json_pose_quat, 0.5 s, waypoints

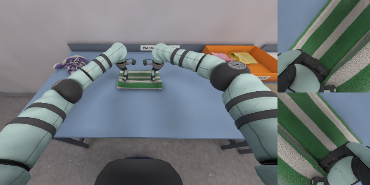R 624 -96 830, -52 1 -86, 86 -2 -52, 13, tips 13 26 104, 18 52 106, 4 52 105. L 629 87 830, -51 1 -86, -86 2 51, 13, tips 13 -25 104, 17 -50 105, 3 -51 105. Base. Head 0 40. Camera 193 0 1277, 60 0 -80, 0 -100 0
{"right": {"position": [0.624, -0.096, 0.830], "rotation": [0.192, -0.689, -0.673, 0.188], "gripper": 0.013, "thumb": [0.013, 0.026, 0.104], "index": [0.018, 0.052, 0.106], "middle": [0.004, 0.052, 0.105]}, "left": {"position": [0.629, 0.087, 0.830], "rotation": [0.188, 0.672, -0.690, -0.190], "gripper": 0.013, "thumb": [0.013, -0.025, 0.104], "index": [0.017, -0.050, 0.105], "middle": [0.003, -0.051, 0.105]}, "base": [0.000, 0.000, 0.000], "head": [0.000, 0.700]}

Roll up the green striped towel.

{"right": {"position": [0.626, -0.096, 0.832], "rotation": [0.168, -0.695, -0.679, 0.163], "gripper": 0.057, "thumb": [0.012, 0.002, 0.104], "index": [0.018, 0.074, 0.105], "middle": [0.004, 0.073, 0.105]}, "left": {"gripper": 0.011, "thumb": [0.012, -0.026, 0.104], "index": [0.017, -0.049, 0.105], "middle": [0.003, -0.050, 0.105]}}
